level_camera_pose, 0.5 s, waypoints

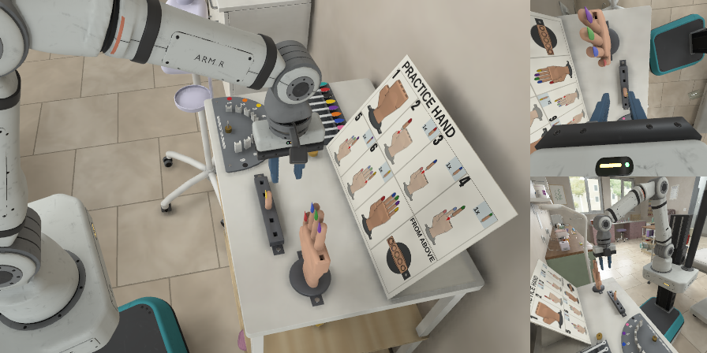R 42 602 488, 1 100 0, -98 1 -21, 32. Camera 817, 1 78 62, 100 -1 0
R511650372501600500402501479032

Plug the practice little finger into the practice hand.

R504674386501600500402500479032
